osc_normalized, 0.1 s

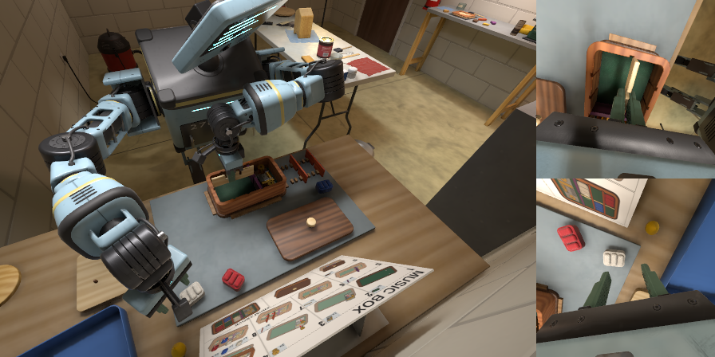R 665 -277 119, -2 0 -100, 56 -83 -1, 54. L 394 -46 108, -1 1 -100, -100 0 1, 5. Base. Camera 880 -180 681, -57 31 -76, 45 89 3

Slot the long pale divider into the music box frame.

[0.000, 0.000, 0.000, 0.000, 0.000, 0.000, 0.03, 0.007, -0.001, -0.004, 0.000, 0.000, 0.000, 1.00, 0.000, 0.000, 0.000]
